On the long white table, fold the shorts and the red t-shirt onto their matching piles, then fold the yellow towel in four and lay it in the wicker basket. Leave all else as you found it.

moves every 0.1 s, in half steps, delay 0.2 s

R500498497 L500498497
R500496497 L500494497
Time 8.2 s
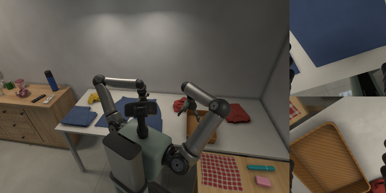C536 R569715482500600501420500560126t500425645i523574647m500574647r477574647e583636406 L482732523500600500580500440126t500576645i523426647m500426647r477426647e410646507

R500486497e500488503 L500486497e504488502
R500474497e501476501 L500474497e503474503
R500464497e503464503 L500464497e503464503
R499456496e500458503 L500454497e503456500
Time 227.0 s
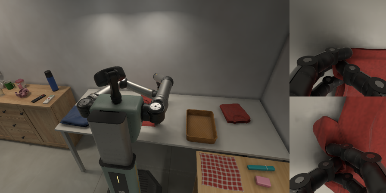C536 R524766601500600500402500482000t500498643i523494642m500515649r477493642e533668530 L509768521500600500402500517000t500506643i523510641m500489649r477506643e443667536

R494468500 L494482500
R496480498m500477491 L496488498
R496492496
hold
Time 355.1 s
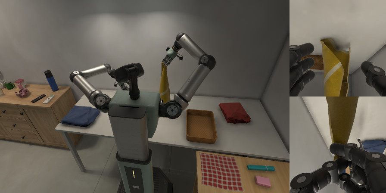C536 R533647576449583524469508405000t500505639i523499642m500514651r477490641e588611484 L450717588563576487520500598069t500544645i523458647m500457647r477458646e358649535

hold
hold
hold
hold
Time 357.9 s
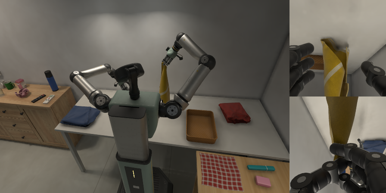C536 R533647576449583524469508405000t500505639i523499642m500514651r477490641e588611484 L450717588563576487520500598069t500544645i523458647m500457647r477458646e358649535

hold
hold
hold
hold
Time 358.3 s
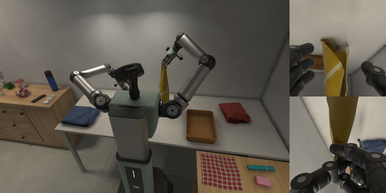C536 R533647576449583524469508405000t500505639i523499642m500514651r477490641e588611484 L450717588563576487520500598069t500544645i523458647m500457647r477458646e358649535

hold
hold
hold
hold
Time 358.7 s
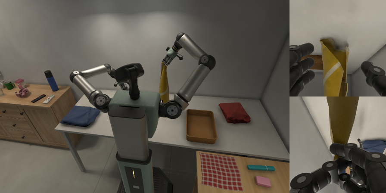C536 R533647576449583524469508405000t500505639i523499642m500514651r477490641e588611484 L450717588563576487520500598069t500544645i523458647m500457647r477458646e358649535

hold
hold
hold
hold
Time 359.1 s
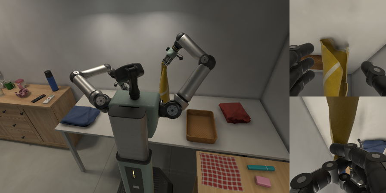C536 R533647576449583524469508405000t500505639i523499642m500514651r477490641e588611484 L450717588563576487520500598069t500544645i523458647m500457647r477458646e358649535

hold
hold
hold
hold
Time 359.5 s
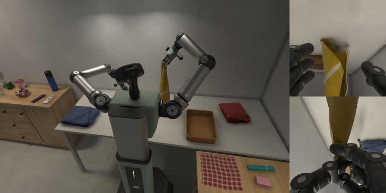C536 R533647576449583524469508405000t500505639i523499642m500514651r477490641e588611484 L450717588563576487520500598069t500544645i523458647m500457647r477458646e358649535

hold
hold
hold
hold
hold
